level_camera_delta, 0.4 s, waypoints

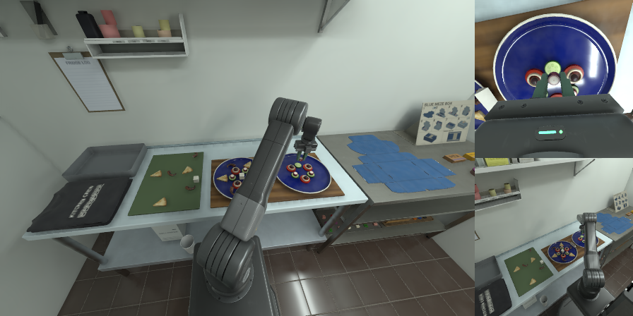R 377 635 699, 0 100 0, 100 0 4, 24. Base. Head -7 42. Camera 718, 0 67 74, 100 0 0

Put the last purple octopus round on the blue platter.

R497500500500500500498 E501500
